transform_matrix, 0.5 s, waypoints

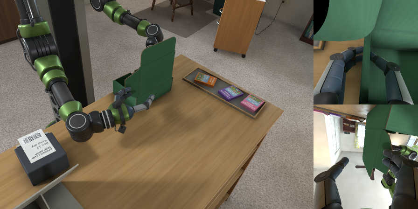R 539 -91 151, -22 97 -5, -94 -23 -25, 81, tips 0 -50 146, 12 48 147, -12 48 147. L 462 161 25, 72 -3 -69, -3 -100 1, 4, tips 0 10 145, 12 -12 146, -12 -12 146. Base. Camera 1005 -579 746, -45 57 -68, 73 68 9
right matrix: 0.251 -0.943 -0.220 0.539 0.004 -0.227 0.974 -0.091 -0.968 -0.245 -0.053 0.151; gripper: 0.081; thumb: 0.000 -0.050 0.146; index: 0.012 0.048 0.147; middle: -0.012 0.048 0.147
left matrix: 0.694 -0.031 0.720 0.462 -0.015 -0.999 -0.028 0.161 0.720 0.009 -0.694 0.025; gripper: 0.004; thumb: 0.000 0.010 0.145; index: 0.012 -0.012 0.146; middle: -0.012 -0.012 0.146
base: 0.000 0.000 0.000

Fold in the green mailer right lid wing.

right matrix: 0.250 -0.963 -0.104 0.476 -0.027 -0.114 0.993 -0.076 -0.968 -0.245 -0.055 0.141; gripper: 0.062; thumb: 0.000 -0.041 0.146; index: 0.012 0.038 0.147; middle: -0.012 0.036 0.146
left matrix: 0.672 -0.037 0.739 0.462 -0.016 -0.999 -0.035 0.161 0.740 0.012 -0.672 0.014; gripper: 0.000; thumb: 0.000 -0.002 0.139; index: 0.012 -0.003 0.143; middle: -0.012 -0.003 0.142
